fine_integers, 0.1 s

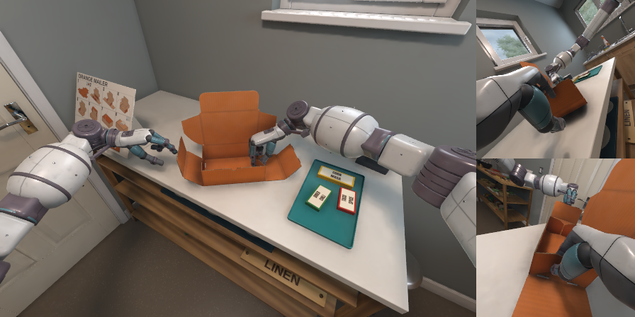R 765 -101 918, -25 21 -94, 8 98 20, 0, tips 20 48 152, 26 66 155, 9 56 77. L 755 242 983, 5 -64 -77, -4 77 -64, 38, tips 21 -18 153, 21 -98 154, 9 -54 93. Base. Head -2 42. Camera 189 -3 1465, 75 -3 -66, -4 -100 0
76521,-10121,91779,-722,-28651,-3018,0,1973,4844,15243,2570,6597,15498,896,5583,7685,75526,24210,98296,-875,29260,-10548,3752,2099,-1791,15332,2131,-9753,15431,894,-5413,9318,0,0,0,-415,7289

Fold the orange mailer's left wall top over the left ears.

76503,-10213,90896,-759,-28476,-3004,0,2232,5778,14968,2674,5520,15145,880,5544,7869,75799,22553,96200,-884,28836,-11687,3797,2098,-1781,15333,2126,-9755,15428,895,-5420,9273,-21,2,-3,-415,7293
